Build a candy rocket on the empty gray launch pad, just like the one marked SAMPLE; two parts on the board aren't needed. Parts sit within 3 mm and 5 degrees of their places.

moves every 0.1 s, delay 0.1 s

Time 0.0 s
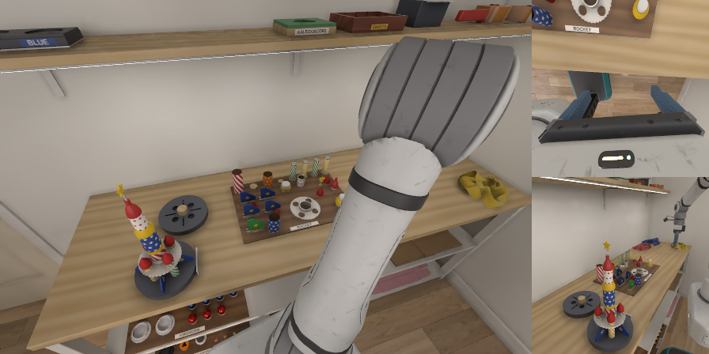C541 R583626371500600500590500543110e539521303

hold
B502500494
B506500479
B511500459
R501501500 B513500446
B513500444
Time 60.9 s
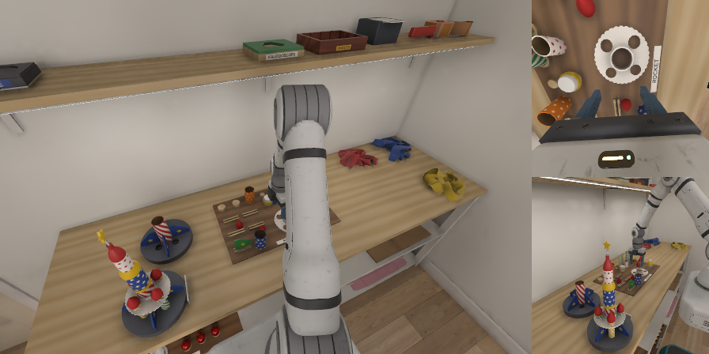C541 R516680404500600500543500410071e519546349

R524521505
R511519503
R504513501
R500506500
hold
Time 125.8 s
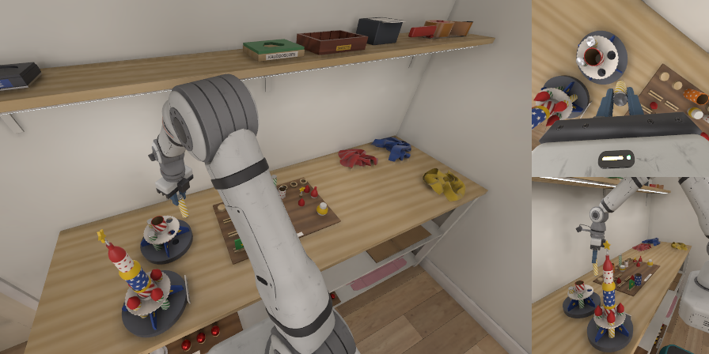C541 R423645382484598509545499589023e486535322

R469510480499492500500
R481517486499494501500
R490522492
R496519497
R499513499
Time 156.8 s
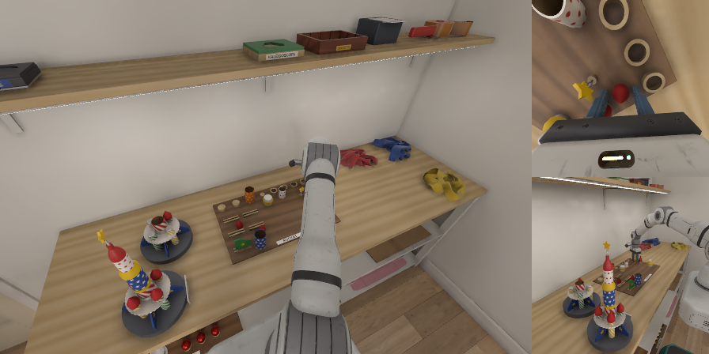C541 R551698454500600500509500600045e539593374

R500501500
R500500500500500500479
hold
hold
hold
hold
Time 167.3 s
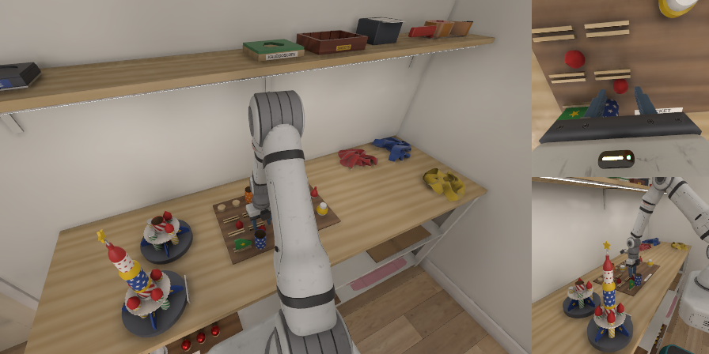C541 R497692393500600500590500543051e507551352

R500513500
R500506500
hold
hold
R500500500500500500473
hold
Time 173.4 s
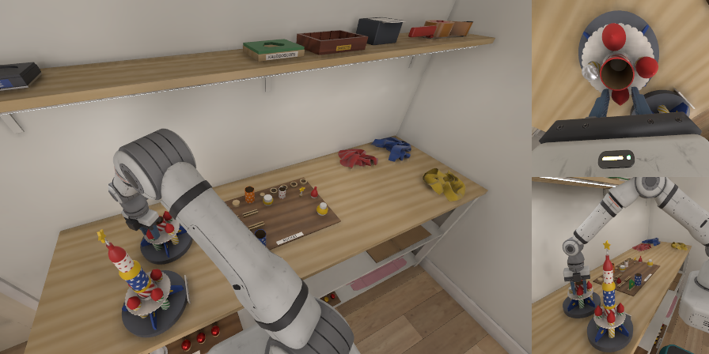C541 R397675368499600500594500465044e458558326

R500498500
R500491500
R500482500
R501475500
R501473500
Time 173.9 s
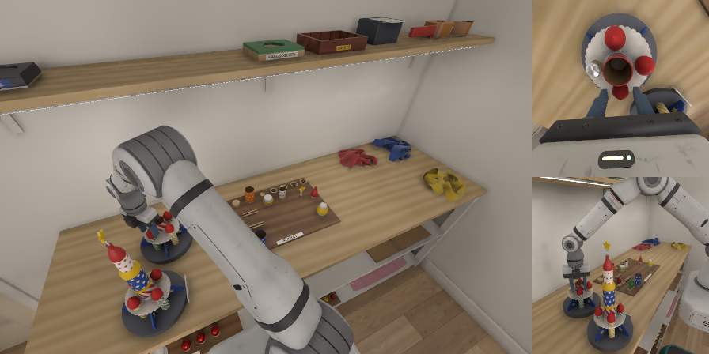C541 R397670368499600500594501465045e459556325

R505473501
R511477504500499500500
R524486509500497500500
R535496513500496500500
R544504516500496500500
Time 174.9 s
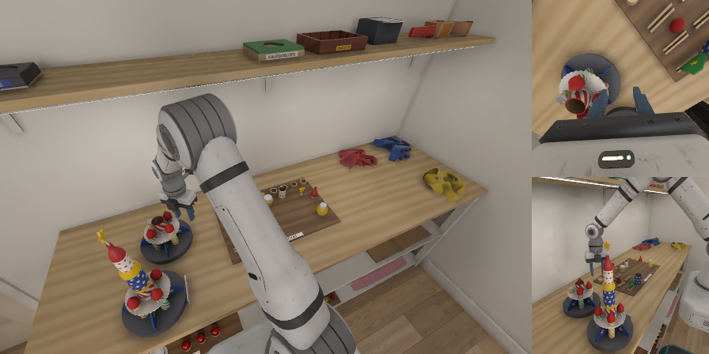C541 R430664381499600500597501477045e477544329

R549514518500495500500
R549515518500495499500
R548516518501495499500
R547516518501495500500
R546517517500495500500
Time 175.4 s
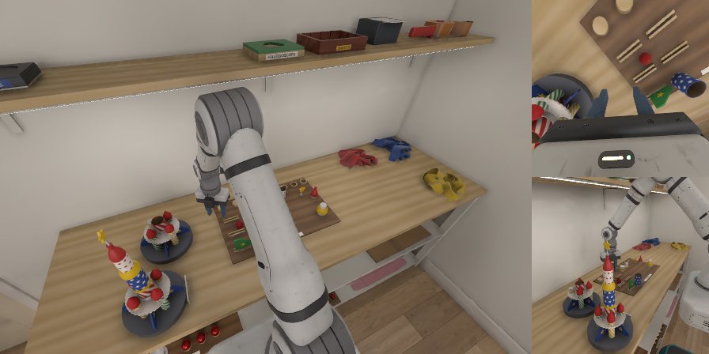C541 R456672391500600500599500486045e488544337

R542519516500496499500
R531522511500497499500
R519523507
R509518503500499500500
R503512501
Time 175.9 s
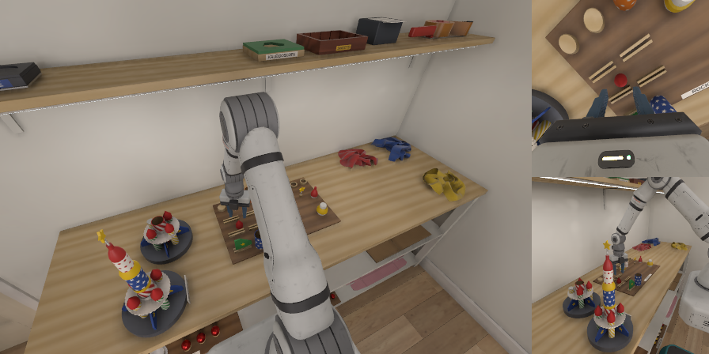C541 R472683398500600500600500491045e495550347

R500506500
hold
hold
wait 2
R499509499
R499518499
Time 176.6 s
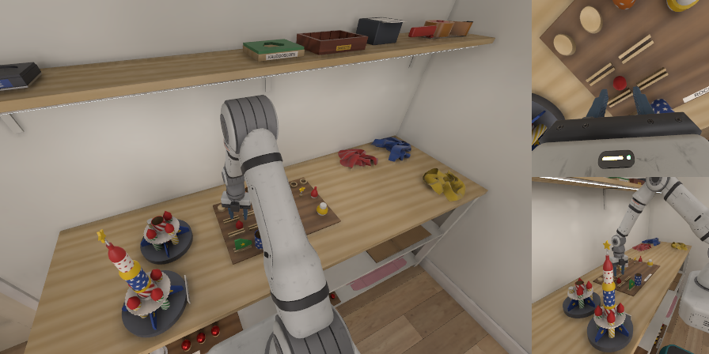C541 R473686398500600500600500492045e495552348

R499525499
R499525500
R500521500
R500513500
R500506500501500500500
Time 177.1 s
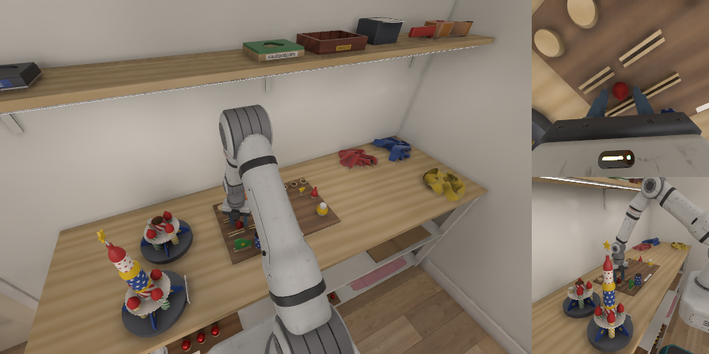C541 R472697398500600500600500492045e492559354

hold
hold
R500499500500500500479
hold
hold
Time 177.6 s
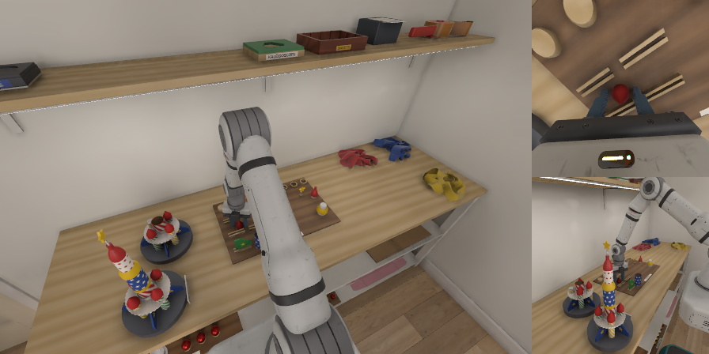C541 R472699398500600500600500492041e492560354

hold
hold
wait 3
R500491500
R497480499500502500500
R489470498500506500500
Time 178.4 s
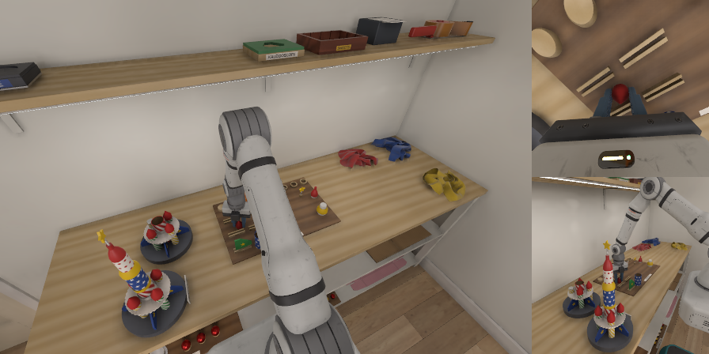C541 R472697398500600500600500492030e492559354

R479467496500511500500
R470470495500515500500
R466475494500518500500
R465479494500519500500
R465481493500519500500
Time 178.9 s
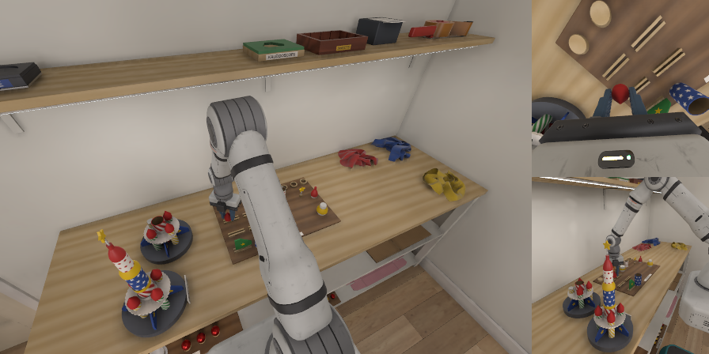C541 R460682396500600501595500470031e488551345

R465482493500518500500
R465482494500518501500
R465481494500519501500
R465482494500519500500
R464483494500518500500
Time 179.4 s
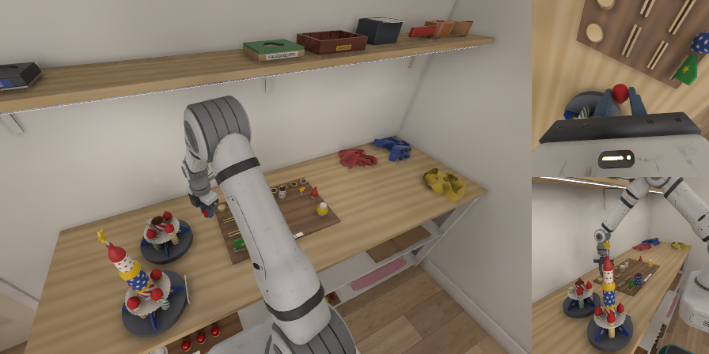C541 R441672392500600501580500439030e481549338

R464483494500518501500
R465484493500519501500
R465485493500519500500
R465486494500518500500
R465487494500518500500
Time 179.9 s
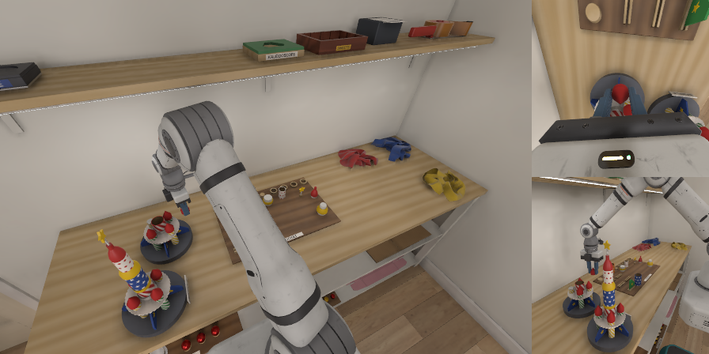C541 R422663388500600501554500416030e474549333

R465489494500519501500
R465492494500519501500
R465495494500518500500
R466498494500518500500
R469503494500517500500
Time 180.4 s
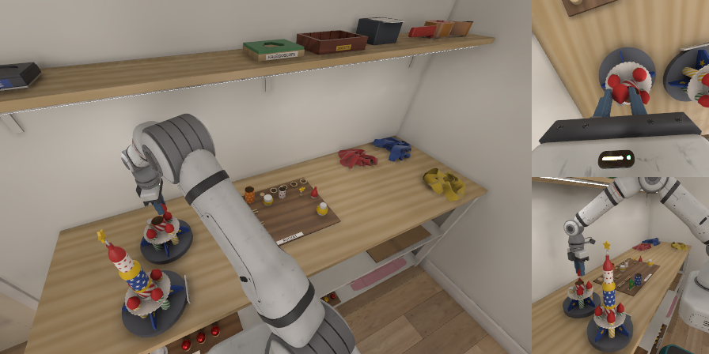C541 R404658384500600500523500403030e465555331

R473509495500514501500
R481517497500510501500
R488522498500506500500
R495519499500503500500
R499513500
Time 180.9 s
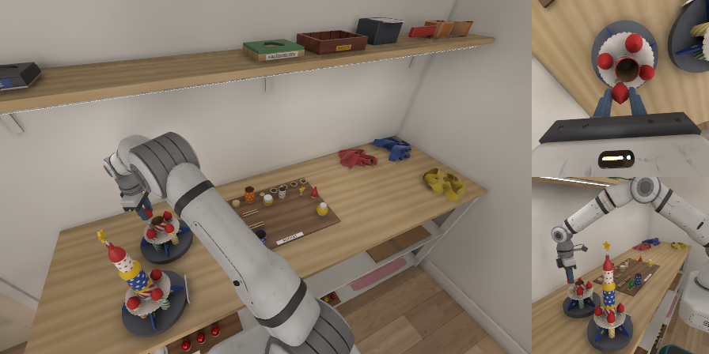C541 R391665382500600500500500400030e457564331

R501506500
hold
hold
hold
hold
hold
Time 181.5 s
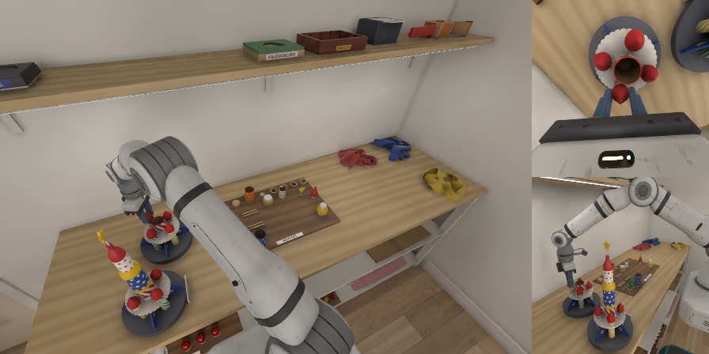C541 R391668382500600500499500400030e456565332

hold
R499503500
R498506500
R498508500
R500508500
R501509500
R500510500
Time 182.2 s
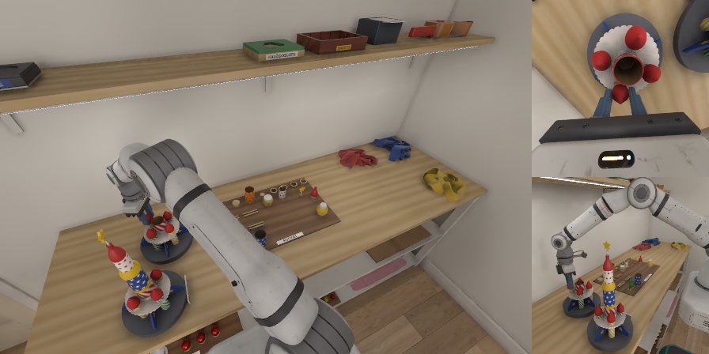C541 R390671382500600500499500400030e455567332

R500508500
hold
hold
hold
R500500500500500500515
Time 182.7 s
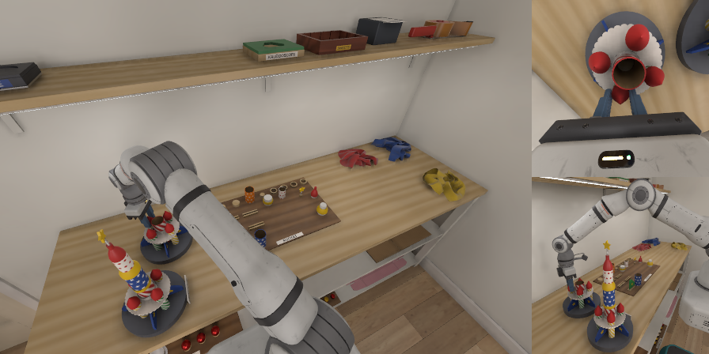C541 R390674382500600500499500400030e455569333

hold
hold
hold
R500498499
R500490499
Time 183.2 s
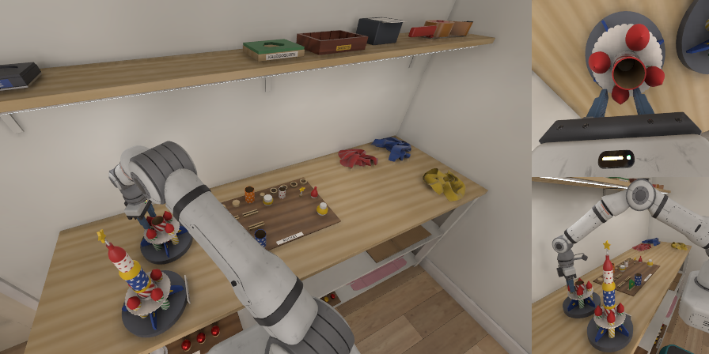C541 R391674382500600500499500400045e455569333

R500481500
R500474500
R501471500
R506472502
R513477506
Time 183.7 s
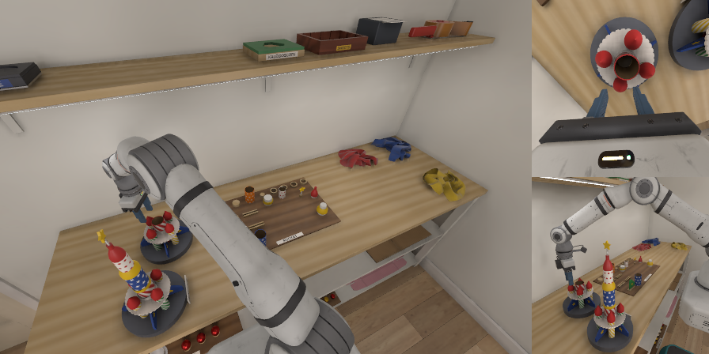C541 R391663382500600500499500400045e457564331

R526488511500499500500
R538497516500499500515
R546504519500499500500
R550507521
R551509521500499499500
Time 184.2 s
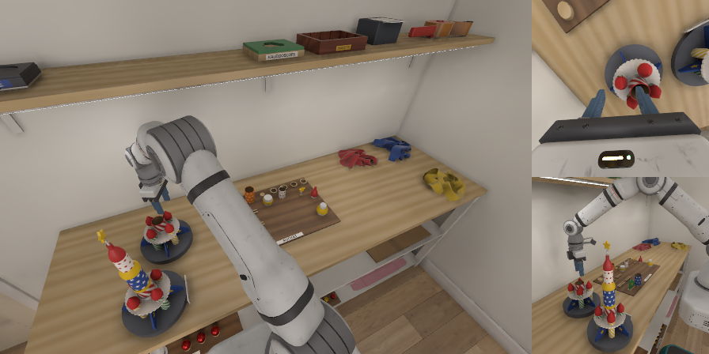C541 R408659390499600500501500400059e466556333

R551508521500498499500
R551508521
R551508521500499500500
R551508521500499500500
R551508521
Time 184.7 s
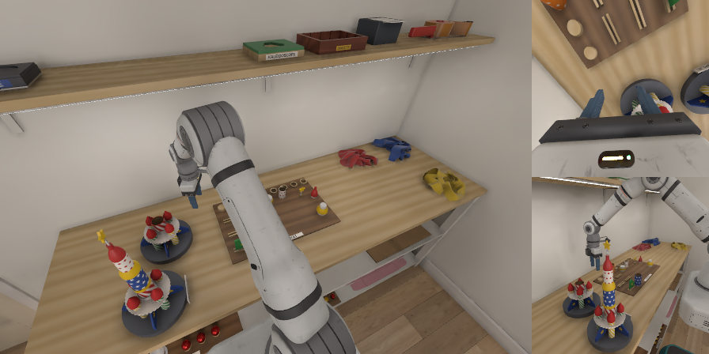C541 R436664402500600500503500400060e479552340

R551508521500499500500
R550508521500498500500
R551508521
R551509521500499499500
R551508521500499499500
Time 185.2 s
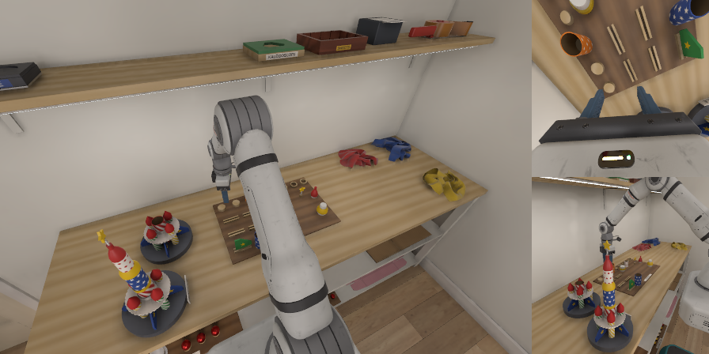C541 R463668414499600500505500400060e492551347

R551508521500498500500
R551508521
R550509521501499499500
R548510521501499499500
R544512519500499500500
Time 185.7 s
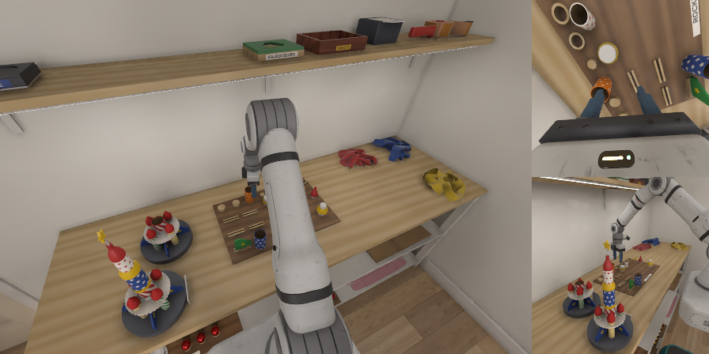C541 R489673426500600500508500400060e505555355

R534517514500499500500
R522521508
R510518504
R503513502
hold
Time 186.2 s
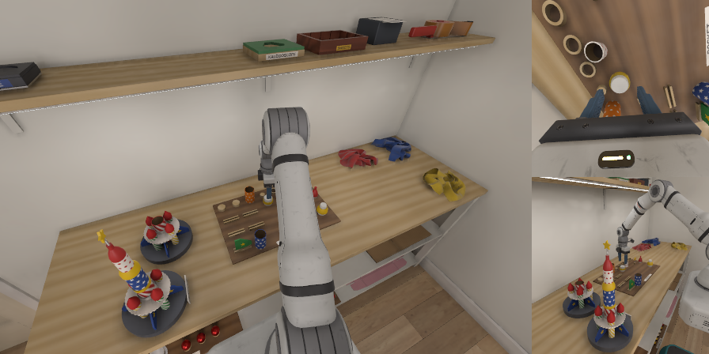C541 R503682432500600500509500400060e513562362

R499502499
hold
hold
hold
R500506500
R499513500
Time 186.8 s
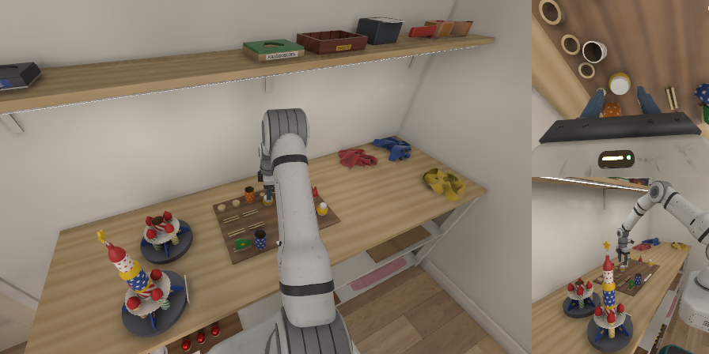C541 R502683432500600500509500400060e513563362

R499518501
R499519501
R500514500
R500509499
hold
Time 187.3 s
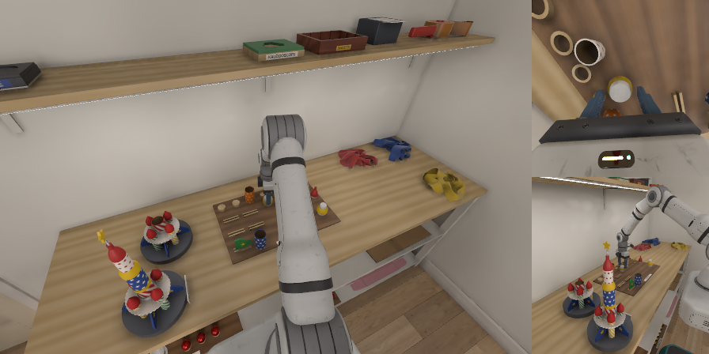C541 R502692432500600500509500400060e512569365

R500501500
hold
R500500500500500500474
hold
hold
hold
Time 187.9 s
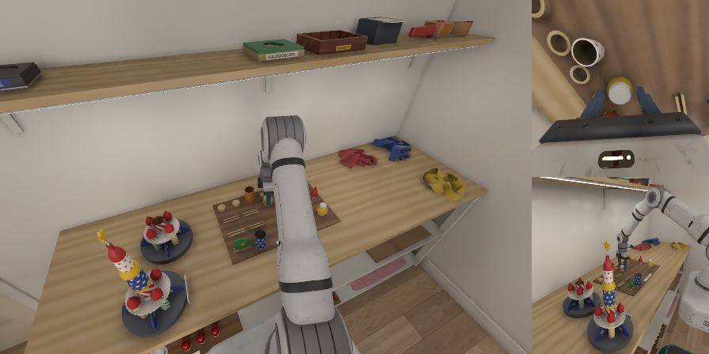C541 R502693432500600500509500400054e512569366

hold
hold
hold
hold
R500489500
R500477500
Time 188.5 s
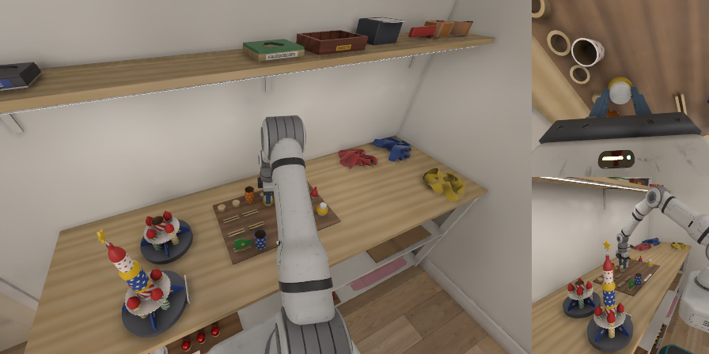C541 R502693432500600500509500400039e512569366

R499464499
R495457496
R485459492
R475468487499499500500
R464478482
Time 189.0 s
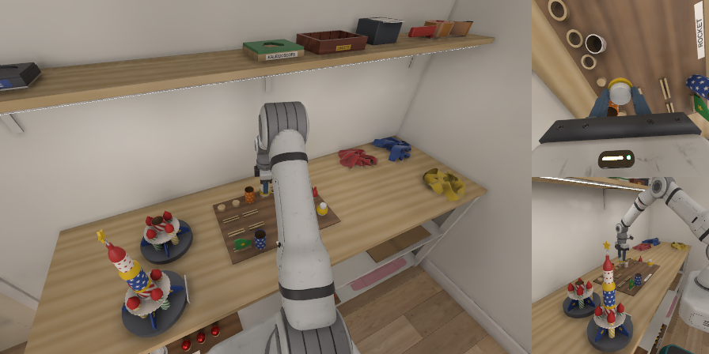C541 R498673430500600501509501400039e511558359

R455485477500499500500
R451487475500499500500
R451488475500499500500
R451489475500499500500
R451488475
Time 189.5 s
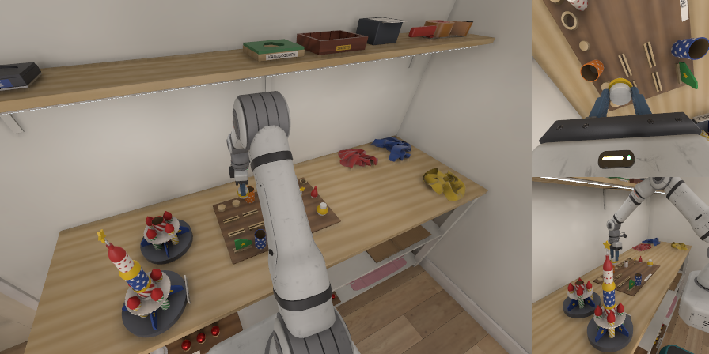C541 R474665417501600500511500401039e500550349

R451488475500499500500
R451488475
R451489475499499501500
R451488475500498501500
R451488475
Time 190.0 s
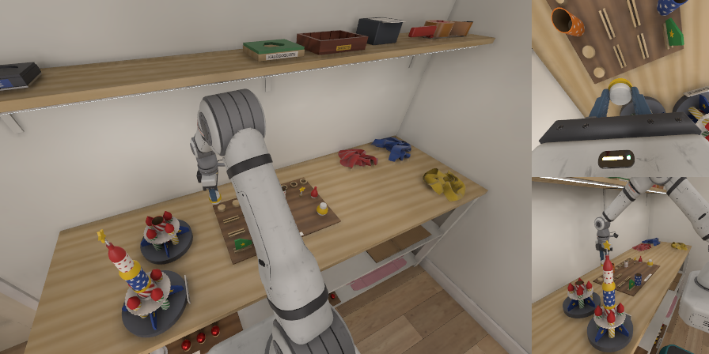C541 R448659403500600500513500401039e488546340

R451488475500499500500
R451489475
R451489475499499500500
R451489475
R452489476500499501500
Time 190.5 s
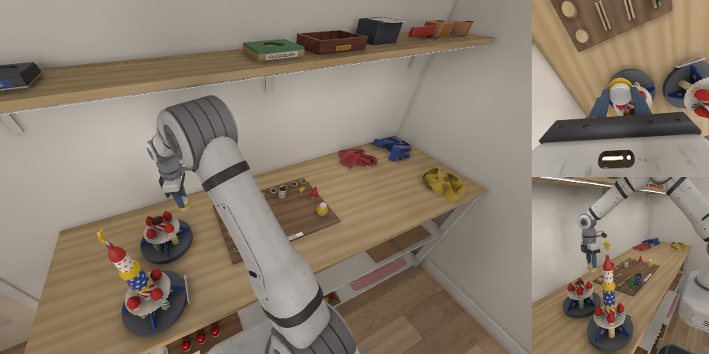C541 R422653389501600500515500401039e477546331

R456491478
R462496481500499500500
R473506487500499500500
R483515492
R493516496
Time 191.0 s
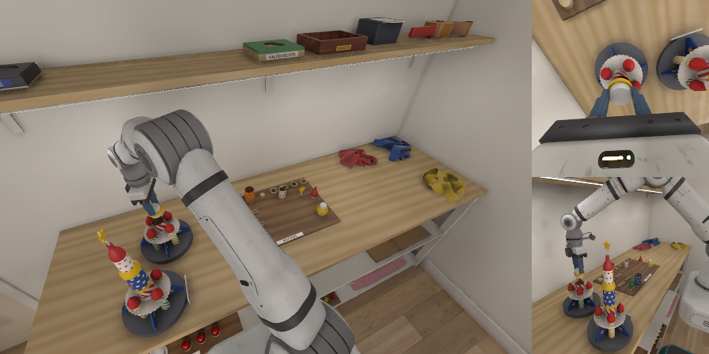C541 R402652378501600501517500401039e467550326

R498512499
R500506500
hold
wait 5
R501500500500500501500
R501501500500500502500
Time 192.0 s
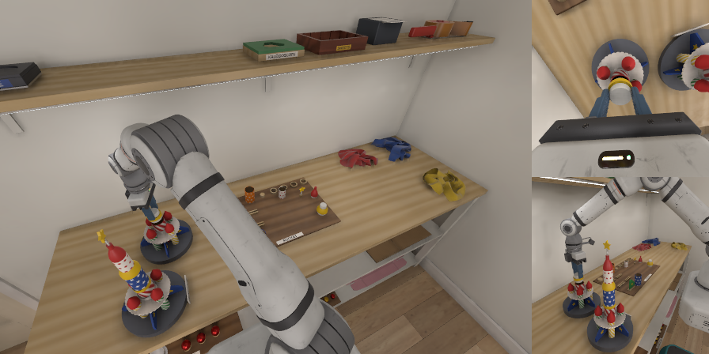C541 R401657378500600500516500401039e464552327

R501501500499500503500
R500501500499500503500
R500501500
R501501500500500502500
R501503500500500502500
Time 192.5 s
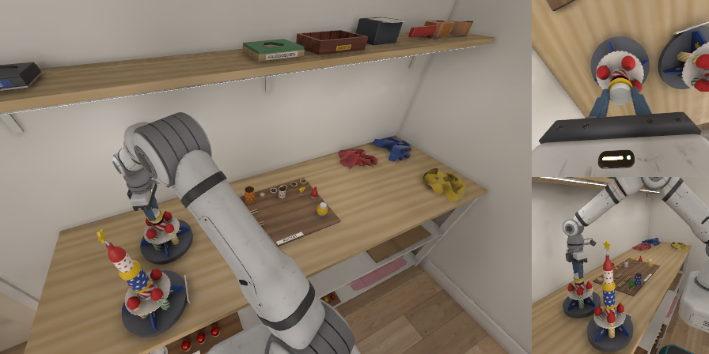C541 R401657378496600499517500401039e466552327

R501505500
R501507500
R500509500
R500510500
R500511500
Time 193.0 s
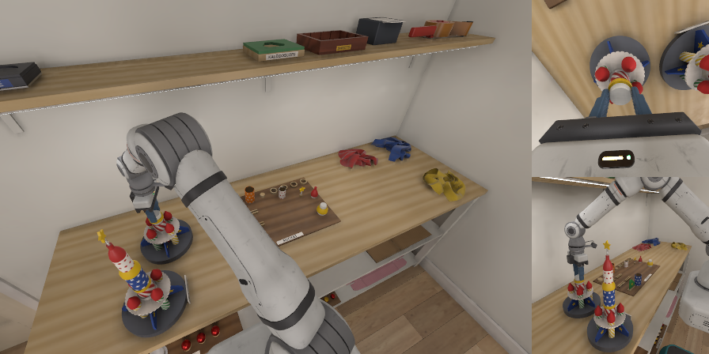C541 R402660378495600499517500401039e465552328

hold
R500502500
hold
hold
R500500499500500500514
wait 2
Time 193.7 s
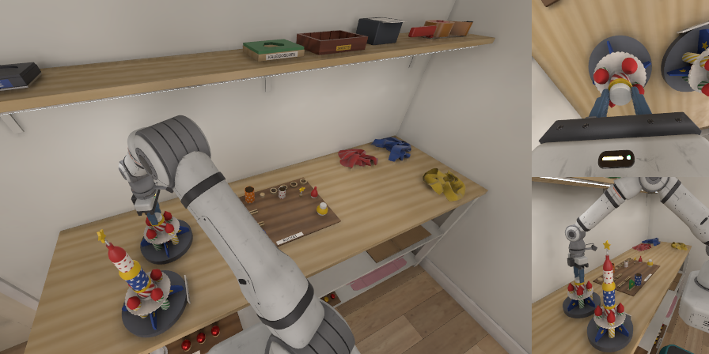C541 R401663378494600499517500401039e465553329

hold
hold
hold
R500498500
R500491501
R501483501
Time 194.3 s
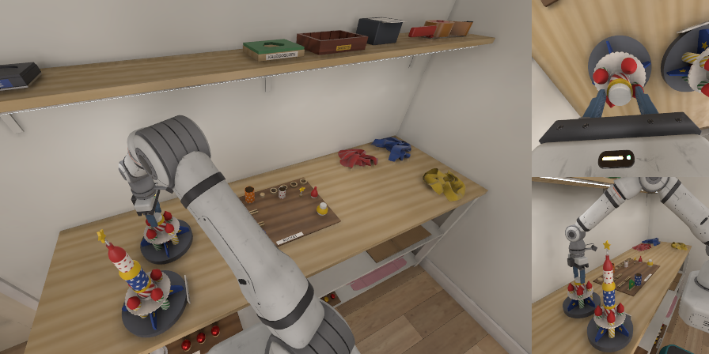C541 R402663378495600499517500401053e465553329

R506478500
R512479499500499500500
R524486498500498500500
R537497498500497499511
R547505498500496499500
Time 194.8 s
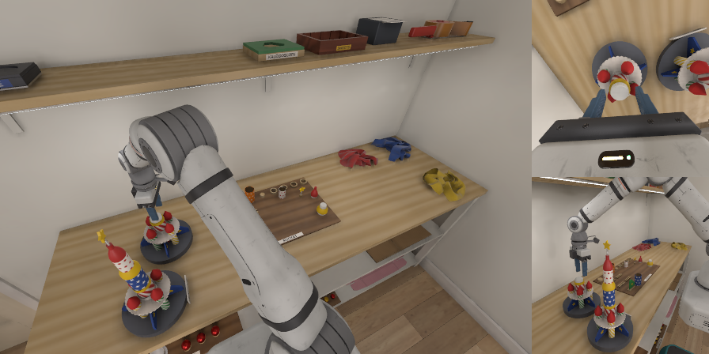C541 R407654378494600499518501402053e470547326

R551509498500495499500
R553510497500495499500
R553510497500496499500
R553510497500496498500
R553510498500495498500
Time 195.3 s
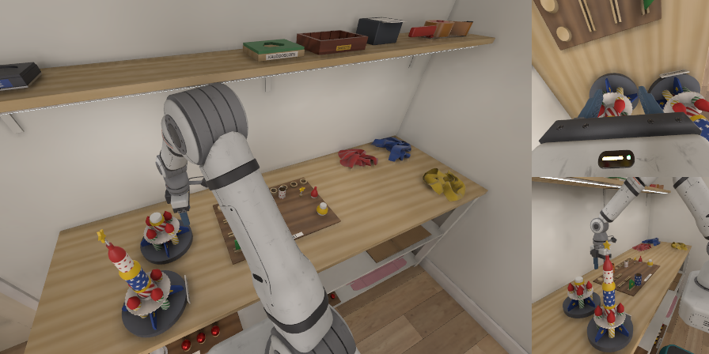C541 R434658377496600499526501403064e483538325

R553510498500495499500
R553510498500496499500
R553510497500496498500
R553510497500495498500
R553510498500495499500
